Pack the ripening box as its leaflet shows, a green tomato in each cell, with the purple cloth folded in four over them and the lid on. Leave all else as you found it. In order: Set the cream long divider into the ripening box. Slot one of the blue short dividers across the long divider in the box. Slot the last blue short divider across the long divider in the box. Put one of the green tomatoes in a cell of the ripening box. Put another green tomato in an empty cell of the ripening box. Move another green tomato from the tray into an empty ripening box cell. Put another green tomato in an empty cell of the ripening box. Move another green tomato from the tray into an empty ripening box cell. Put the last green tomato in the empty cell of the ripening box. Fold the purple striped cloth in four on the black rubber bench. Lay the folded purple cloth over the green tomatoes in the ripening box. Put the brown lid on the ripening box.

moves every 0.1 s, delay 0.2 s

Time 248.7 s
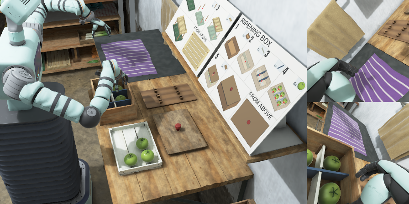C539 R458749592501600500542500591061t513503604i518576605m503577605e433722498 L425721676501600499403500476081t512508604i518413605m503413606e338689708

R518503449500502501500
R519503450e484500467
R519503450500502500500
R518503449
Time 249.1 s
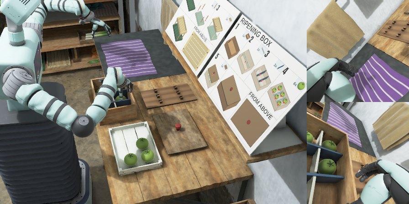C539 R467750570500600500544500590060t513503604i518576605m503576605e426721481 L425721676501600499403500476081t512508604i518413605m503413606e338689708

R518503449499502500500
R518504449499502500500
R519504450500502500500
R519505450500502500500
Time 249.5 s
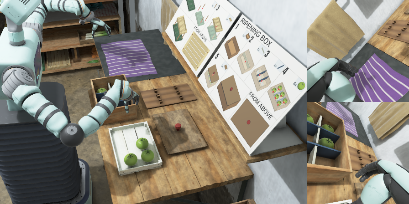C539 R475752547500600500547500589060t513503604i518576605m503576605e419719469 L425721676501600499403500476081t512508604i518413605m503413606e338689708

R517508452
R515514459
R512519466499501500500
R508517477
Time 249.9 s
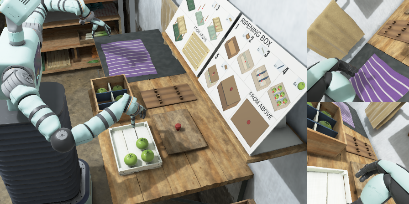C539 R483756526500600501548499588060t512503604i518576605m503576605e414718463 L425721676501600499403500476081t512508604i518413605m503413606e338689708

R504512487
R501505495
R499500499
R499498500500500499500
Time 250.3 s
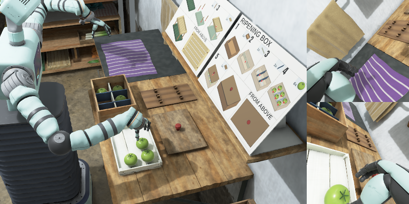C539 R487763517499600500549500587060t512503604i518576605m503576605e413721463 L425721676501600499403500476081t512508604i518413605m503413606e338689708

hold
R499499500
hold
hold
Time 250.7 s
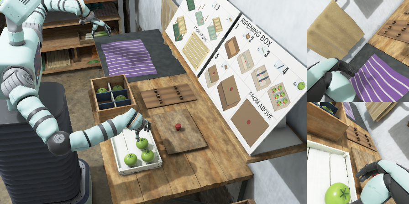C539 R487763517500600500549500587060t512503604i518576605m503576605e412721463 L425721676501600499403500476081t512508604i518413605m503413606e338689708

hold
R499498501
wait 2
R499500500m500501500
R499508499t500496500i500504500m500505500
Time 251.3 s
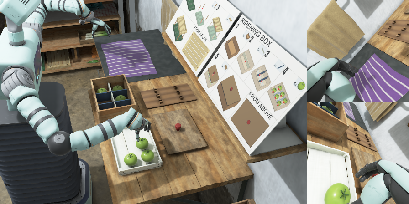C539 R487763518500600500549500587060t512503604i518576605m503576605e412721463 L425721676501600499403500476081t512508604i518413605m503413606e338689708

R499517499
R500523499m500503500
R500525499
R500520500
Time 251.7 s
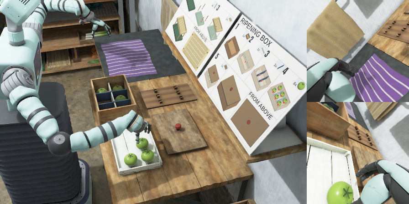C539 R487769517500600500549500587067t512500604i518579605m503580605e412724465 L425721676501600499403500476081t512508604i518413605m503413606e338689708

R499514500
R499507500
hold
hold
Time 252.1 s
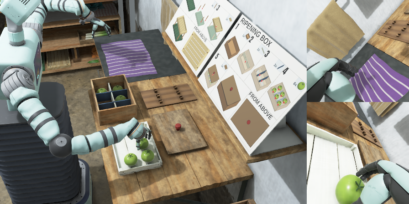C539 R487777517500600500549500587068t512499604i518579605m503580605e411728467 L425721676501600499403500476081t512508604i518413605m503413606e338689708

hold
hold
hold
R499498499
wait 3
Rt500506500i500495500m500495500
hold
Rm500495500
Rt500505500i500495500m500495500
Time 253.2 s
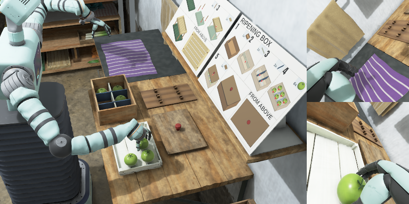C539 R487777517500600500549500587063t512501604i518577605m503578605e411728467 L425721676501600499403500476081t512508604i518413605m503413606e338689708

Rt500505500i500495500m500495500
Rt500501500i499500500m500495500
Ri500501500m500495500
Rt500503500i500498500m500499500
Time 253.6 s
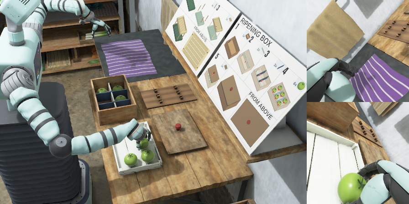C539 R487777517500600500549500587055t512505604i518573605m503572605e411728467 L425721676501600499403500476081t512508604i518413605m503413606e338689708

Rt500509500i500495500
Rt501513500i500492500m500498499
Rt501513500
Ri500492499m500495499
hold
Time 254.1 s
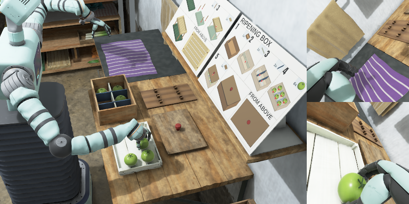C539 R487777517500600500549500587052t513507605i518572605m503571605e411728467 L425721676501600499403500476081t512508604i518413605m503413606e338689708

Ri499492500
Rt500511499
R499491500
R499480500
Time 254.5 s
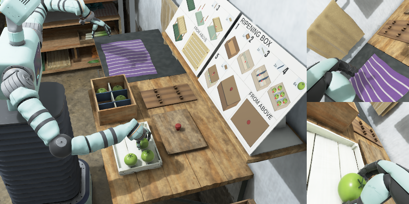C539 R487777517500600500549500587051t513508605i518571605m503570605e411728467 L425721676501600499403500476081t512508604i518413605m503413606e338689708

R500466500
R499453500
R495448505
R489451514
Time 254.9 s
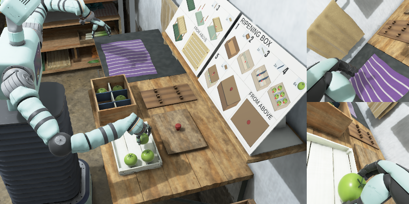C539 R487764517500600500549500587050t513508605i517571605m503570605e413721463 L425721676501600499403500476081t512508604i518413605m503413606e338689708

R481463525500499501500
R473480536e504497502
R469493542500499500500
R468498544500498500500
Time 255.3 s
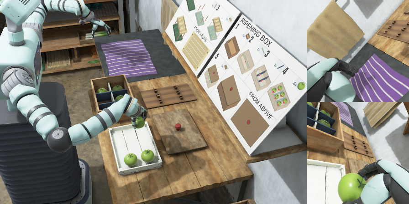C539 R480749528500600500548500588050t512508605i517571605m503570605e414714462 L425721676501600499403500476081t512508604i518413605m503413606e338689708

R468499544
R467500544501498501500
R467500544
R467500544501498500500
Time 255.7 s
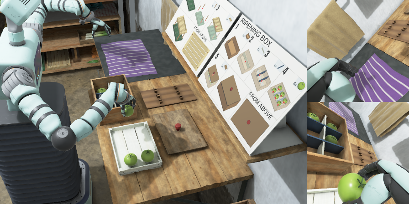C539 R466749548500600499546501589050t512508605i517571605m503570605e417716466 L425721676501600499403500476081t512508604i518413605m503413606e338689708

R468500544
R468500544500498500500e515513530
R468500544
R467500544501499500500
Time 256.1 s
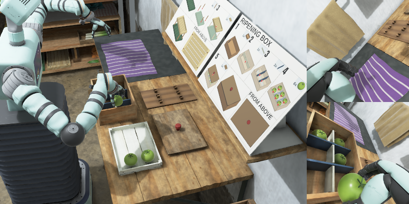C539 R452750567500600499544501590050t512508605i517571605m503570605e424721477 L425721676501600499403500476081t512508604i518413605m503413606e338689708

R469499541501499500500
R471499537500498501500
R476500530
R484499521501499500500
